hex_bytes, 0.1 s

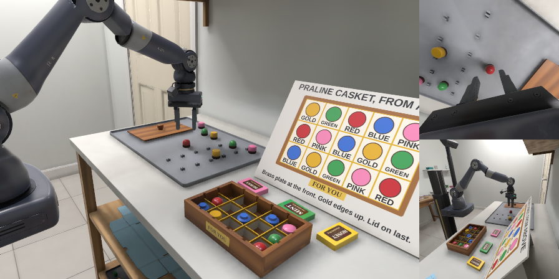R -81 309 990, 0 100 0, -99 0 11, 46. Base. Camera 393, 0 34 94, 100 -1 0

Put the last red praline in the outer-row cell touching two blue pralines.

7F380980B8047FA80094C800800800
